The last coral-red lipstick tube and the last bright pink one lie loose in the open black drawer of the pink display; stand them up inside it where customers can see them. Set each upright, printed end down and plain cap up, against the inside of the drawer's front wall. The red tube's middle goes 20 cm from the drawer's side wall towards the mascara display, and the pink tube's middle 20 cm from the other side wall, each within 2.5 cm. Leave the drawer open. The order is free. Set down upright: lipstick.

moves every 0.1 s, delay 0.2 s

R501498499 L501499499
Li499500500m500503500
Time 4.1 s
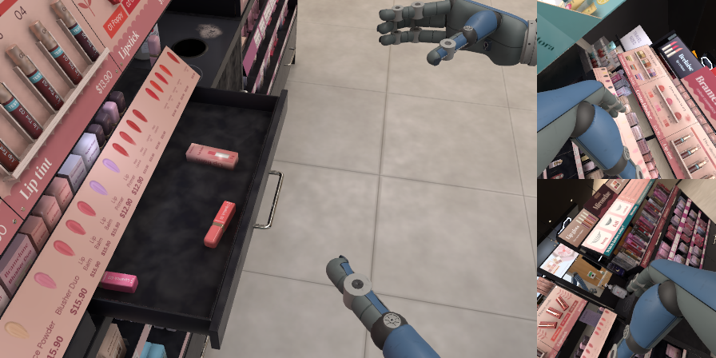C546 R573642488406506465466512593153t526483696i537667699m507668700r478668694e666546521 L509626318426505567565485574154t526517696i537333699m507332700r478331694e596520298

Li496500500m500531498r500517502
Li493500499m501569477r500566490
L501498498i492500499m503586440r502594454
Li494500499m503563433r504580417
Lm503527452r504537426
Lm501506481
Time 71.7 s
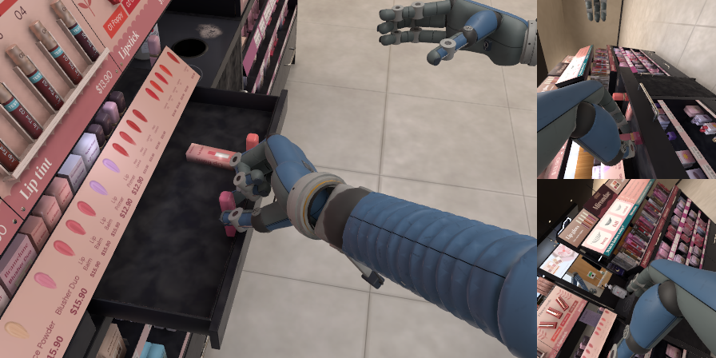C546 R573642488406506465466512593153t526483696i537667699m507668700r478668694e667546522 L490672402427566518483507402006t527447698i529402700m511430609r481434597e575564279

Lt500497499i500503499m500500499
Lt501497499m500500501r500500501
hold
hold
hold
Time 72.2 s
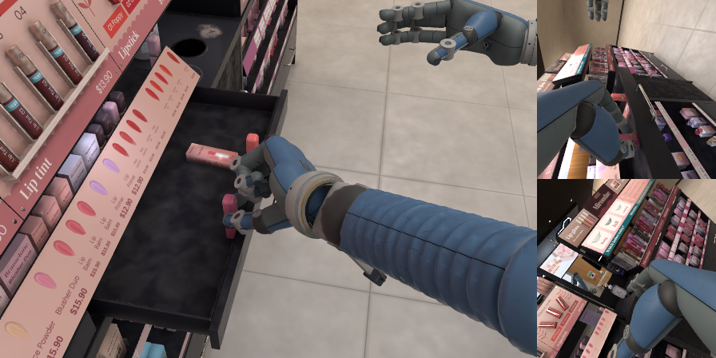C546 R573642488406506465466512593153t526483696i537667699m507668700r478668694e667546522 L490673401428568517484507402006t526447698i529402700m511430609r481434597e575564280

hold
L500499500
L500500500
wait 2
Lr500500501
L502499498t500498500i500501500
Lt500501500i500499500r500500499
L503498498t500502500i500498500r500500499
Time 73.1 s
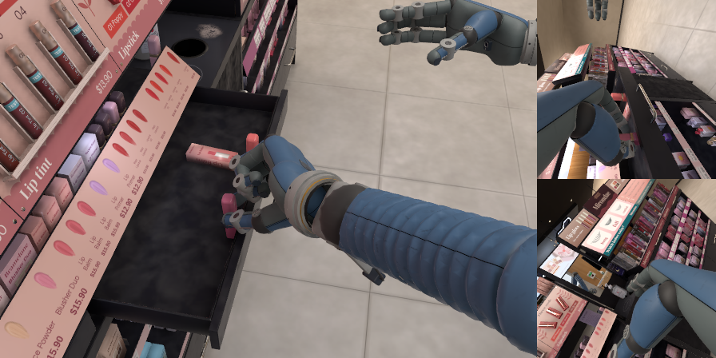C546 R573642488406506465466512593153t526483696i537667699m507668700r478668694e667546522 L490673402428568517484507402006t526448698i529402700m511430609r481434597e575564281

L504496498t501503500i500497500
L509490496t500504500i499496500
L517482493t500509500i498492500m500500503r500501503
L527473489t500516500i498484500r500501506
L535466486t500520500i498481500m500500503r500501507e511464490
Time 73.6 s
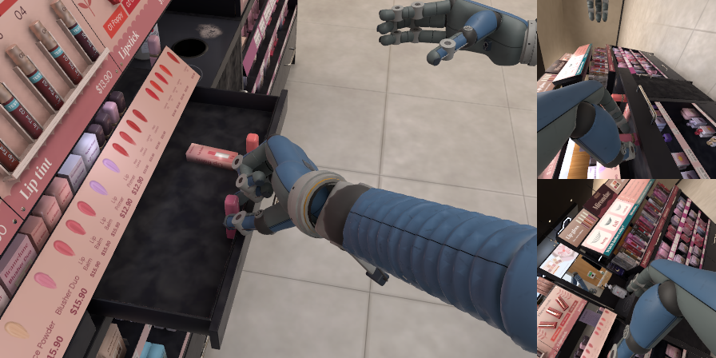C546 R573642488406506465466512593153t526483696i537667699m507668700r478668694e667546522 L492671401428568517484507402014t526453698i528397700m511430610r481434597e576561280

L538462485i499485500m499500504r500501506e514459489
L539461484
L536465485m500500506r500500502
L533468486m500500504r500500501
L527473488m500500503
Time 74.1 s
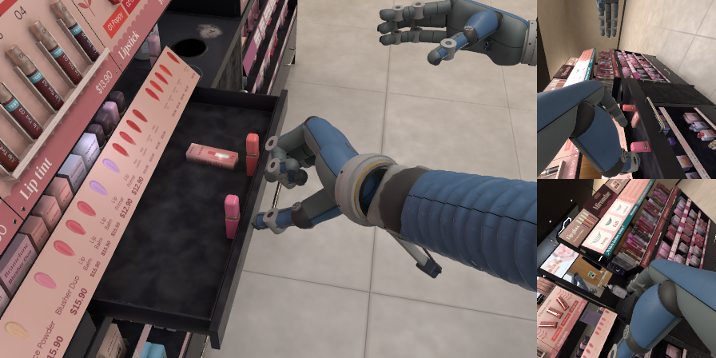C546 R573642488406506465466512593153t526483696i537667699m507668700r478668694e667546522 L508656395428567518483508402043t526472698i527377700m511430616r481435605e583542273

L524476490
L519481492m500500501r500500501
L515485493
L509490496
L505495497
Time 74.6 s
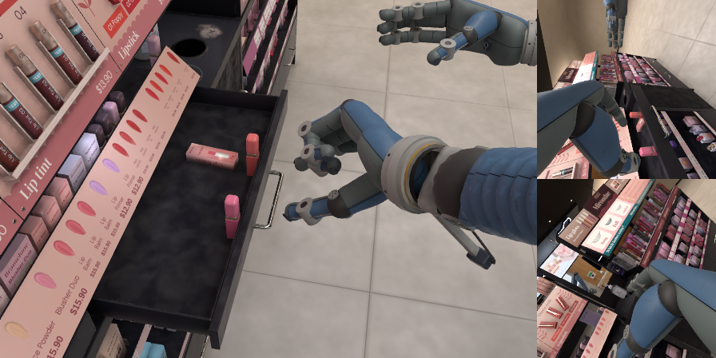C546 R573642488406506465466512593153t526483696i537667699m507668700r478668694e666546522 L517646392428567517484508402043t526473698i527377700m511430619r481435606e589531270

hold
hold
hold
hold
hold
